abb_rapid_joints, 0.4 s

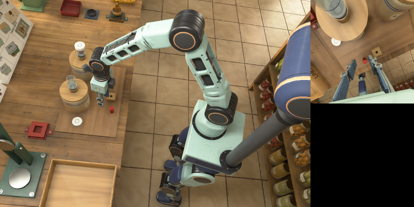R joints 5 30 7 106 -5 44 5, 507 5 122, 0 -1 -100, 0 -100 1, 46. Torso joints 439. Base. Camera 235 551 1147, 4 -51 -86, -95 -28 12
MoveAbsJ [4.7,29.9,6.9,106.0,-5.5,44.2,5.0], vmax, fine, tool0;
g_MoveTo 45.6;
Set_torso [438.8];
Set_base [0.0,0.0,0.0];

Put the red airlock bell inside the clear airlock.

MoveAbsJ [4.7,30.6,6.3,113.1,-6.0,36.6,5.4], vmax, fine, tool0;
Set_base [-0.2,0.0,0.0];
